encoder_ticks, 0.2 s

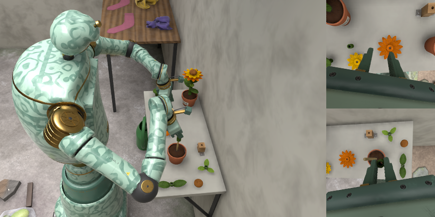R joints 64 33 -61 124 93 -125 -75, 455 -109 245, 43 10 -90, 22 -98 -1, 16. L joints 57 41 -65 117 85 -113 -92, 458 165 158, 31 -2 -95, -24 -97 -6, 36. Torso joints 380. Base. Camera 277 -825 1131, 10 70 -71, 99 -10 5
2778,2428,1351,3461,3103,625,1195,16,2699,2509,1309,3382,3013,762,1005,36,380,0,0,2048

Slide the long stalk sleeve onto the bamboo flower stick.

2880,2386,1299,3483,3216,565,1335,11,2647,2560,1324,3382,2932,823,1026,36,380,0,0,2048
